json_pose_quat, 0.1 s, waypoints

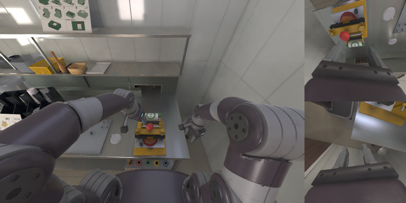R 317 -227 314, -1 0 -100, 91 41 -1, 43. L 355 79 429, 30 -10 -95, 39 92 2, 75. Base. Camera 25 -1 884, 72 0 -69, 0 -100 0
{"right": {"position": [0.317, -0.227, 0.314], "rotation": [0.005, -0.542, -0.841, 0.001], "gripper": 0.043}, "left": {"position": [0.355, 0.079, 0.429], "rotation": [0.157, 0.201, 0.967, -0.021], "gripper": 0.075}, "base": [0.000, 0.000, 0.000]}

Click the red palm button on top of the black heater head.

{"right": {"position": [0.317, -0.226, 0.314], "rotation": [0.004, -0.535, -0.845, -0.001]}, "left": {"rotation": [0.151, 0.205, 0.967, -0.022]}}
